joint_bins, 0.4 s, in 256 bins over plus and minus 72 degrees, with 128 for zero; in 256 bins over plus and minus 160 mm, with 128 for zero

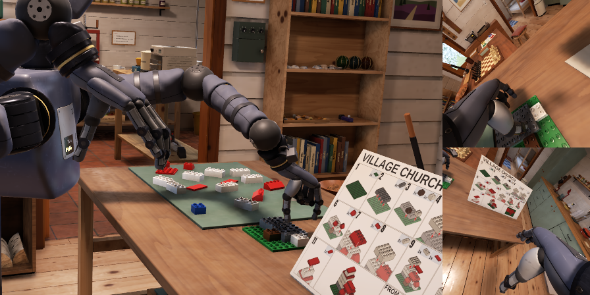R joints 101 105 -56 112 -81 95 -170, 330 -502 1108, 0 0 -100, 100 0 0, 96, tips 15 -12 123, 21 106 124, 4 106 125, -13 107 122, -28 104 102. L joints 101 11 -114 74 68 -71 94, 667 49 867, 0 0 -100, -92 -39 0, 38, tips 14 -11 124, 14 -84 126, 7 -44 68, -10 -41 60, -22 -40 54. Torso joints 596. Base. Camera 485 -1348 1295, -1 98 -19, 100 2 5

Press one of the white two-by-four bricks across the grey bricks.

128 128 128 128 128 128 128 255 128 128 128 128 128 128 128 128 128 128 128 128 128 128 128 132 158 125 142 125 148 101 156 128 132 128 129 124 128 128 128 131 128 129 132 129 128 131 127 128 128 128
